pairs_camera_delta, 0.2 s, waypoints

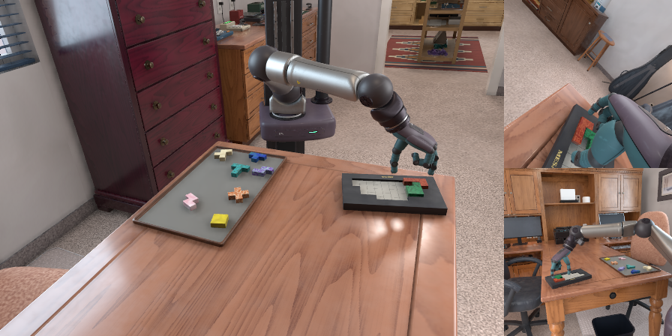R 402 4 930, 6 86 50, 98 5 -20, 48, tips 15 4 125, 15 90 125, 6 44 74, -10 41 65, -22 39 59. Camera 550, -6 -86 -50

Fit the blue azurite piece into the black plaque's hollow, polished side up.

position x=-44 y=-11 z=+21 rotation rx=+0.2 ry=+1.7 rz=+1.1 grip=+2 thumb thumb_x=+0 thumb_y=-1 thumb_z=+0 index index_x=+0 index_y=+1 index_z=+0 middle middle_x=+0 middle_y=+0 middle_z=+0 ring ring_x=+0 ring_y=+0 ring_z=+0 little little_x=+0 little_y=+0 little_z=+0
